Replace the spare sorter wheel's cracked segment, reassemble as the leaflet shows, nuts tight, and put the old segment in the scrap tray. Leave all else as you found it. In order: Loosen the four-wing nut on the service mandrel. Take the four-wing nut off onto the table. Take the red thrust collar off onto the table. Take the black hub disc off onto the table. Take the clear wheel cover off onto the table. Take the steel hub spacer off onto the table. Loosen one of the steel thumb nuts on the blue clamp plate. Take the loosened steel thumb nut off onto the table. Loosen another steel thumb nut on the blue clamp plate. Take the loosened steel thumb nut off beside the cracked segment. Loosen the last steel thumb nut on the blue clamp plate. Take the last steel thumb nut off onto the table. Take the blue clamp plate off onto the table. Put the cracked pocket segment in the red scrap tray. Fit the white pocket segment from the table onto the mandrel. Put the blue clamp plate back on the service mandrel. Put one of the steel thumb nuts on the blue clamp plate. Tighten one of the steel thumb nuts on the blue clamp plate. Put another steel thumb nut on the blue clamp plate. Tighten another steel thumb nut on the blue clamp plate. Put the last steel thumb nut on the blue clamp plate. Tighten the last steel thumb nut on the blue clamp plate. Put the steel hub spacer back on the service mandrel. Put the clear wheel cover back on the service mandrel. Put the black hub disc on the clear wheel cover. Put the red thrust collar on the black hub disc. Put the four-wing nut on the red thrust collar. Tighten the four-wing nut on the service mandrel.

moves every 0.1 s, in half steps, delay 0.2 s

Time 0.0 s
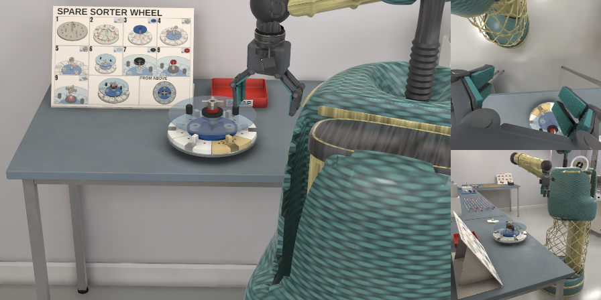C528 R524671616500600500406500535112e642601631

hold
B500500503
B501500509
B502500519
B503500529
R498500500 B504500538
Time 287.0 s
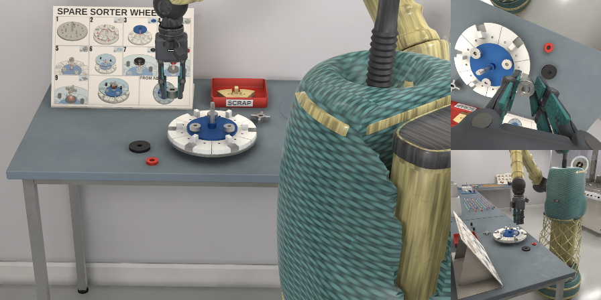C528 R470697697499600500400499495028e559571661

R593500520e568482508
R563512513500502498500
R532522507
R510524503
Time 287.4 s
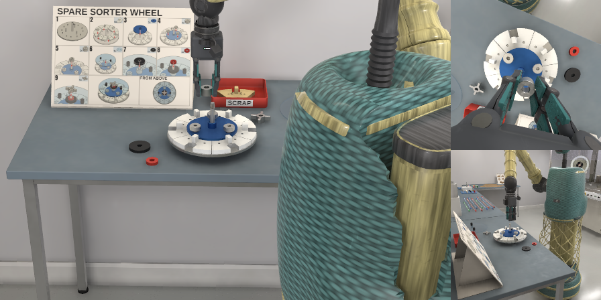C528 R490697702499600500400499495028e575566664

R500514500500500500500
hold
R502500498
hold
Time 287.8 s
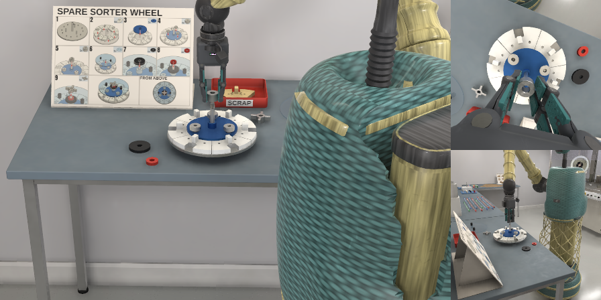C528 R493701702500600500400500496028e576566665

hold
hold
R498498500
hold
R500502498
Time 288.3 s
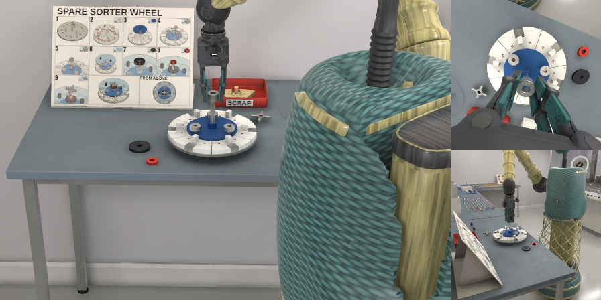C528 R493701702500600500400500496028e576566665

R500508496
R498514496
R498520498
R500528498
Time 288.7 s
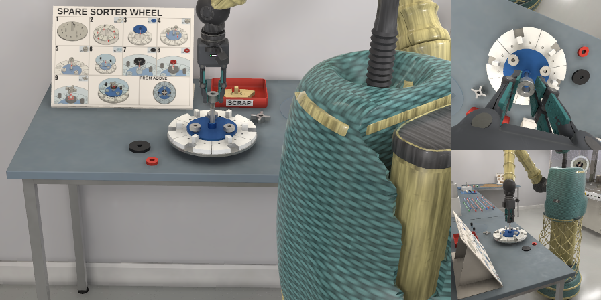C528 R493702702500600500400500496028e576567665

R500542498
R500548498e481524516
R500546498e482524519
R500536498
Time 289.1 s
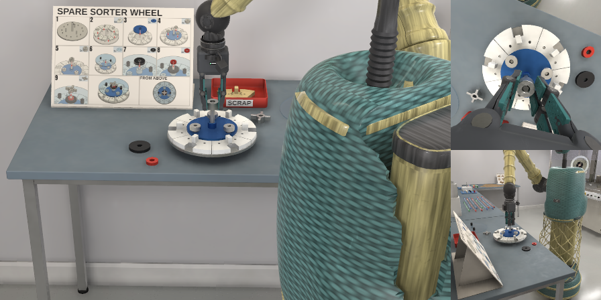C528 R493709702500600500400500496028e572569666

R500524498
R500514498
hold
R500500498
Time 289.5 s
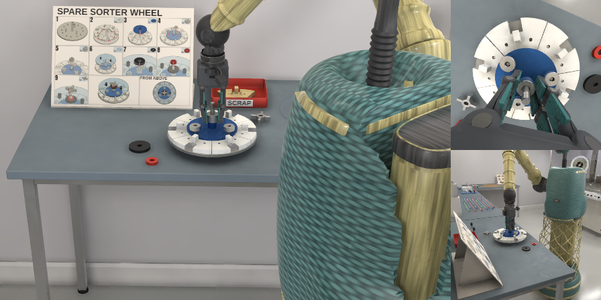C528 R493717702500600500400500496028e569573669

hold
hold
R500500498500500500519
hold
hold
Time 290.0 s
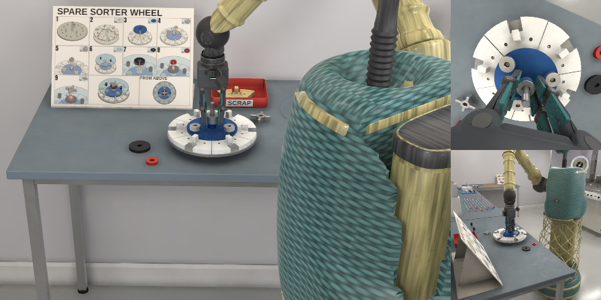C528 R493718702500600500400500496028e569573669

hold
hold
hold
R498484500
R498464500
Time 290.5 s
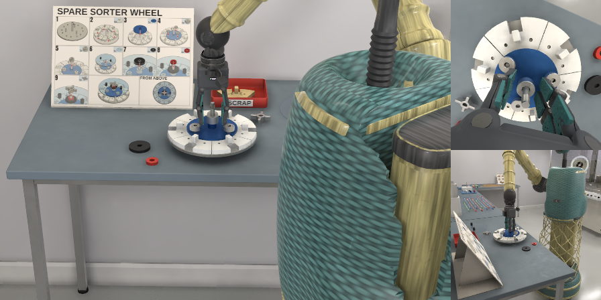C528 R493718702500600500400500496047e569573669

R500432498
R504412500500500500487e544464480
R519420514e553472488
R537448533500502500500e554486500
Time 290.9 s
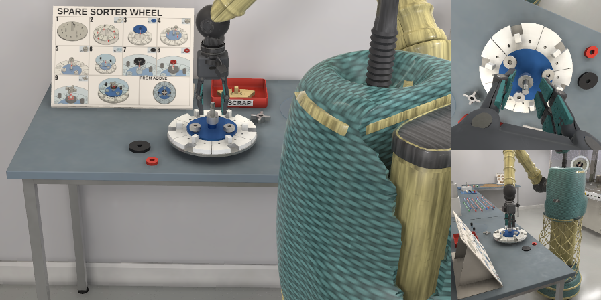C528 R493708702500600500400500496047e572570667

R558476553e559498513
R575492564e562506521
R583498569e564510525
R585500569500502498500e564512525
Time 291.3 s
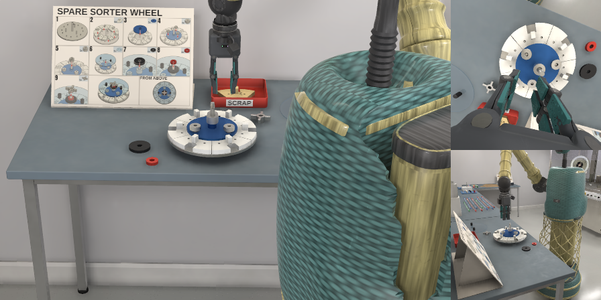C528 R502698710499600500400499497034e584566666

R583500569e562514521
R580500571
R582498571
R583498569500502500500e561518519
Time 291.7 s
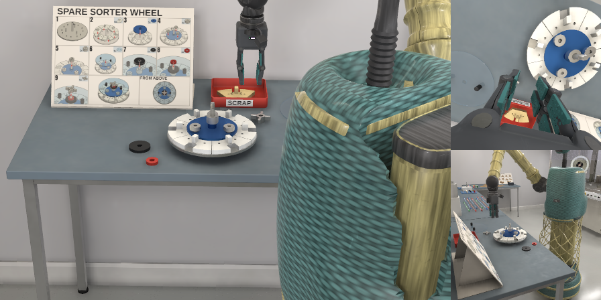C528 R520698725500600500400500498034e599568672

R583498569e561522519
R583500569e555522517
R580502571e551524516
R579510567500502498500e545528518
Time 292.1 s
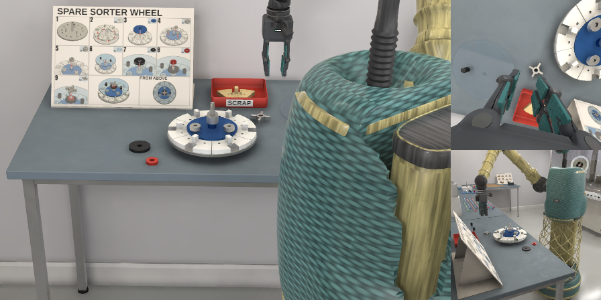C528 R538698741499600500400499498034e612572676

R568536556e530534525
R551564542e515540531
R524588522e495542534
R507596507e479540532
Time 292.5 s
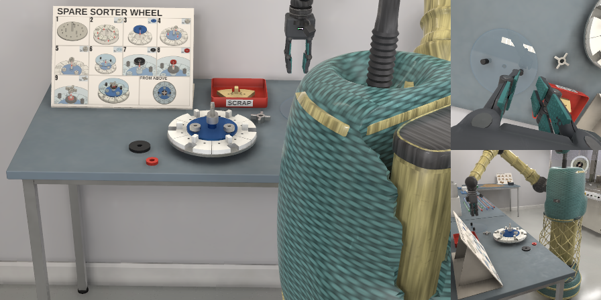C528 R554703754500600499400499499034e622579680

R498578498e478532526
R498554498502502500500e485522517
R500530498e491512509
R500514498e496506504
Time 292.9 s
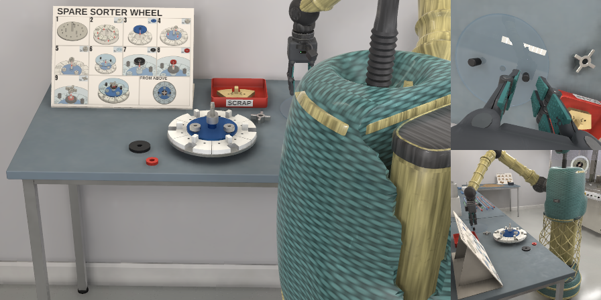C528 R556721756500600499400500500034e620588687

R498504498e498502502
R496500498e498502502
hold
hold
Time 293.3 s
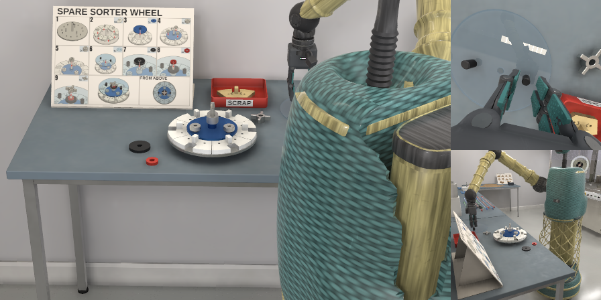C528 R556724756500600500400500500034e619590689

R502500500
hold
hold
R498498498
hold
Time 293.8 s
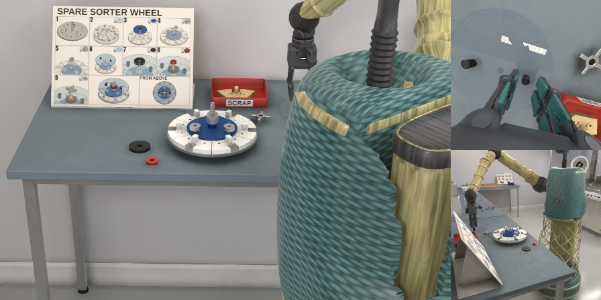C528 R556724756500600500400500500034e619590689

hold
R500510498
R498522498
R498530498
R498530498
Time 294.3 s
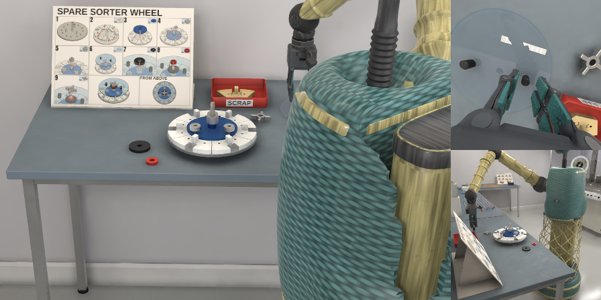C528 R556726756500600500400500500034e618590689

R500528498
R500524498
R500514500
hold
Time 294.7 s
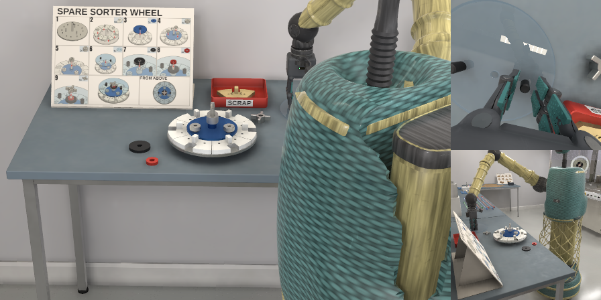C528 R556732756500600500400500500034e616593691

R500500498500500500466
hold
hold
R498500500
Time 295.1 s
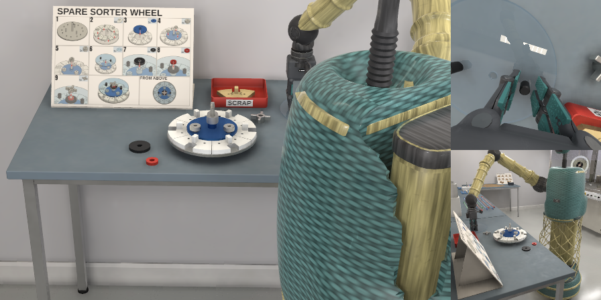C528 R556733756500600500400500500025e616594692

hold
hold
hold
R500484500e508494497
R500464500e515484489
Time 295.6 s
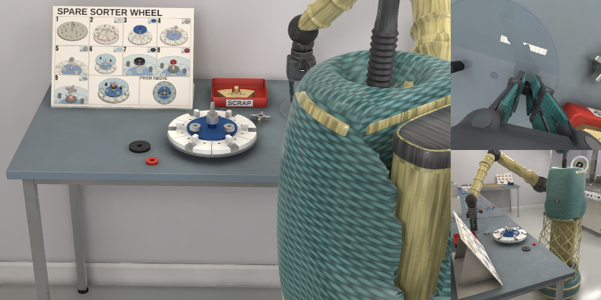C528 R556733756500600500400500500014e615594692

R500432498e518468477
R498406498e521458470
R496390498e521452464
R494392496e517452463
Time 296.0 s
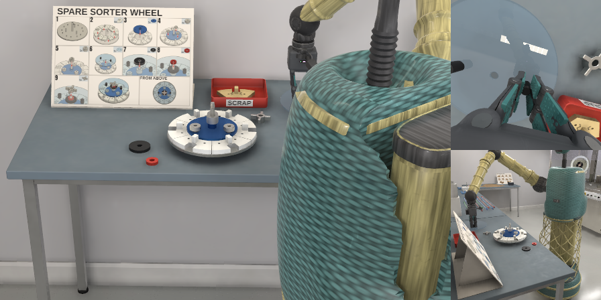C528 R556724756499600500400499500014e619591689

R481398486e507454464
R462406475e491454465
R439430459e470460469
R420456447e454466476
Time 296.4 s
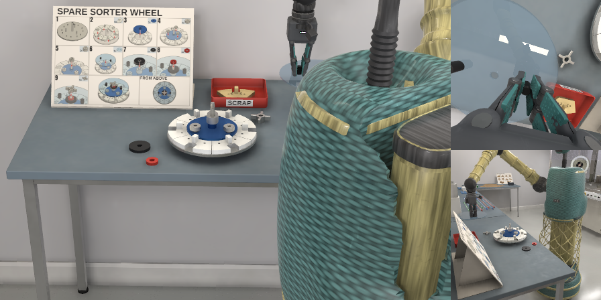C528 R553702754499600500400499500014e623580681

R413480441e443474483
R411494440e437478487
R413498441e437484487
R411498438e435486487
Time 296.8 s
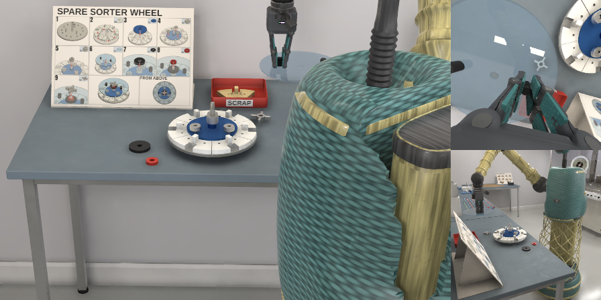C528 R537694743500600500400500500014e615573676

R411496438e435486485
R411498438e433488484
R409498438e431490482
R409498438e429492480
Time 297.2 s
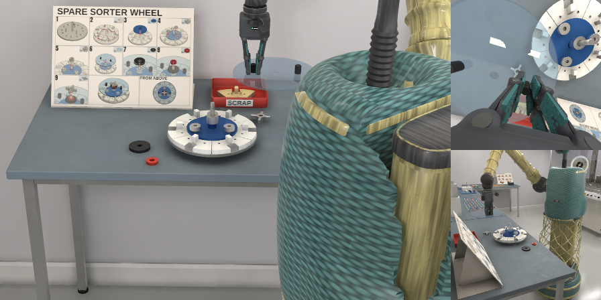C528 R518694730500600500400500500014e601569673

R413498439e431494480
R415498439e433496480
R413498439e432498478
R413498441e430500476
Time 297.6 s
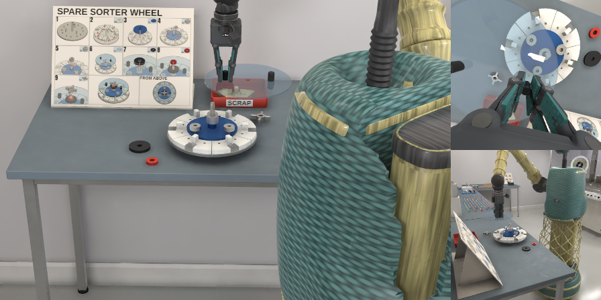C528 R499694717500600500400500500014e586568669

R418498445e436502479
R432500454e445504481
R460516471e460508493
R483528487e476512502
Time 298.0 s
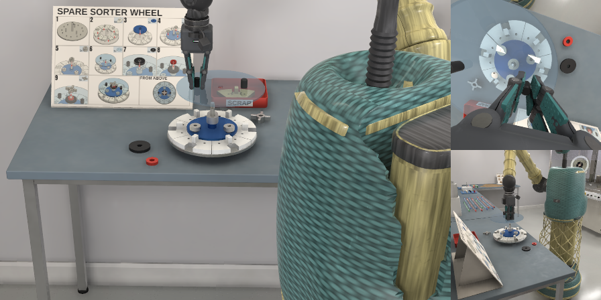C528 R481694705500600500400500500014e571568664

R496524498e487510507
R500512500e494508503
R500502498e496504500
Re496502500
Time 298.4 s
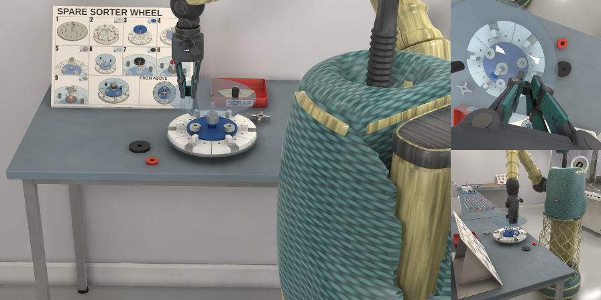C528 R477699702499600499400499500014e565570663

R502498500
hold
R500498500500500498500
hold
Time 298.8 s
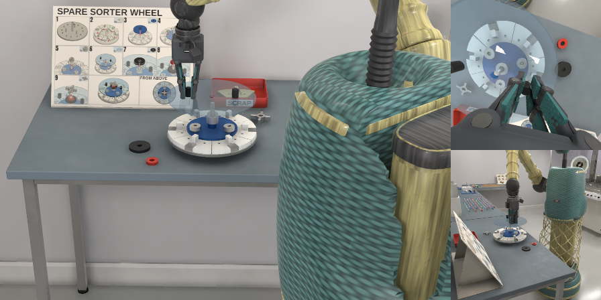C528 R477700702499600500400499500014e565570664

R500498498
hold
hold
hold
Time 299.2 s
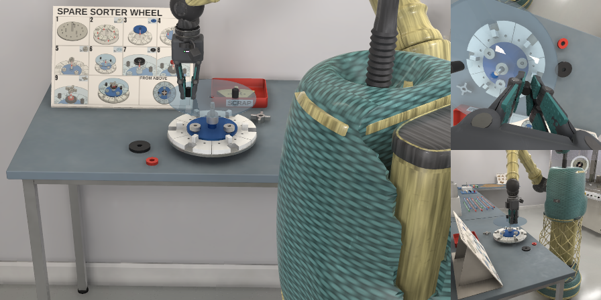C528 R477700702500600500400500500014e564570664

R500506498
R502516498
R504522500
R502522500
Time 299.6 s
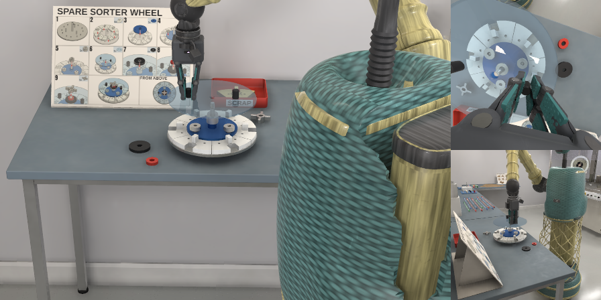C528 R477701702500600500400500500014e564570664

R500530498
R500542498e483520513
R500538498500500498500e487520513
R500526500e489512507
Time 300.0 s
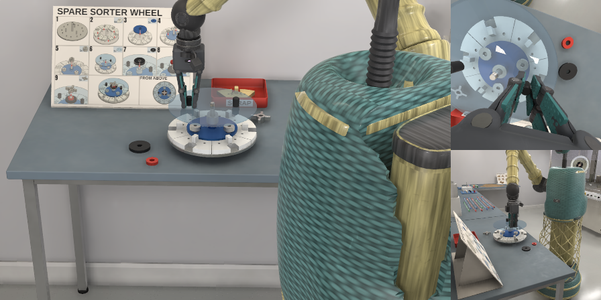C528 R477707702500600500400500500014e562572665

hold
R500500498
hold
hold
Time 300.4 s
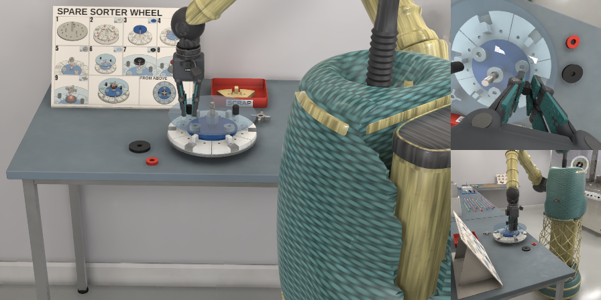C528 R477712702500600500400500500014e560575667

R500500500500500500520
hold
hold
hold
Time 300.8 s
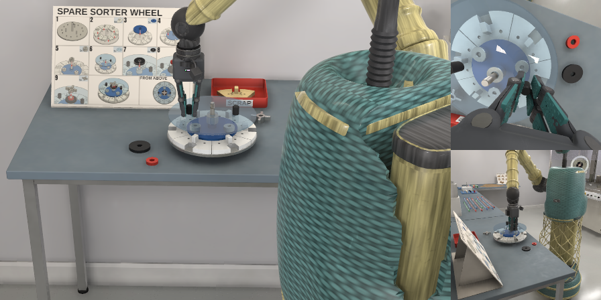C528 R477712702500600500400500500022e560575667

hold
hold
R500484500
R500464500
R498440498500490500500
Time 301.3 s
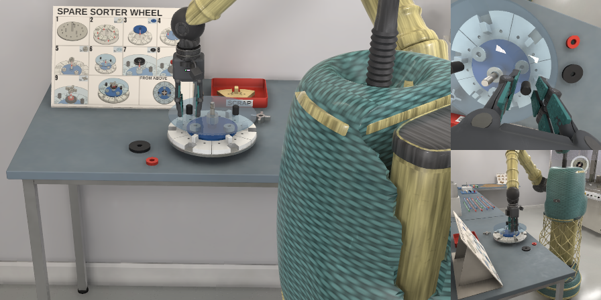C528 R477712702500600500400500500034e560575667

R492428495500480500538
R467446489500470500500e512498501
R437476483500462500500e483520511
R412496477500454500500e457534512
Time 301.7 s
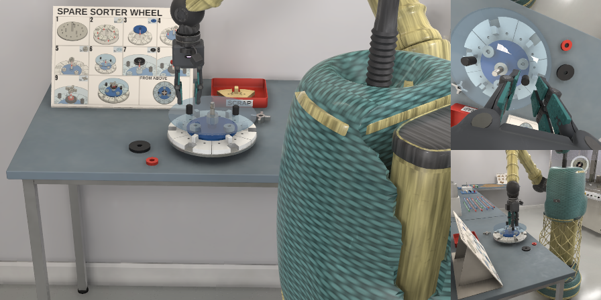C528 R477701702500600500400500492034e564571664

R398504471500450500500e441542513
R398516467500446500500e437554515
R406534470500440500500
R431566480498438500500
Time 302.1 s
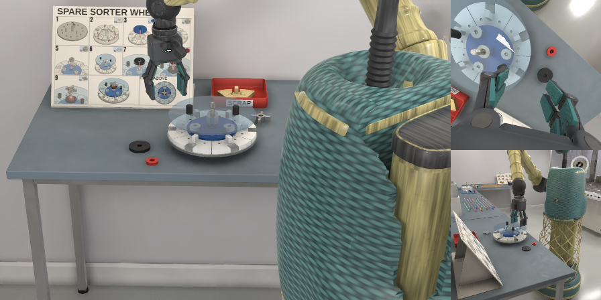C528 R460698697500600500408500461072e557577667

R461590489498440502500
R484602495500446502500e477570538
R496600496500452502500
R498580498500468502500
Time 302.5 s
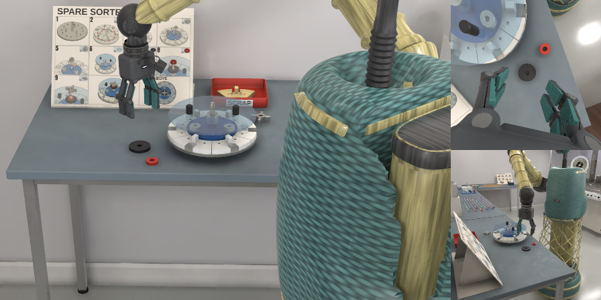C528 R445710693501600500434500425072e545592672

R500554498500484502500
R502530498
R504514500
R502506502
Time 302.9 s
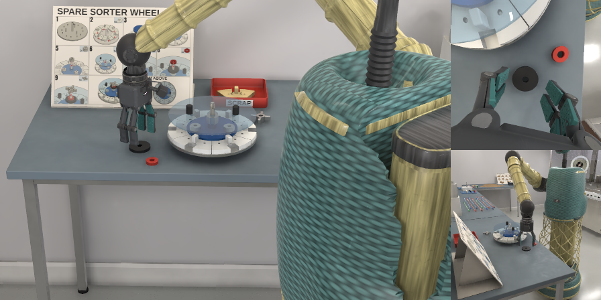C528 R444728692500600500455500411072e541603677

R500502500
hold
hold
hold
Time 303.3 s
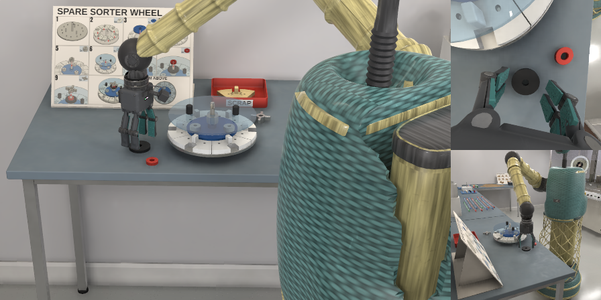C528 R444730693500600500455500411072e541604677

R500510500
R500518500
R500524498
R500522498
hold
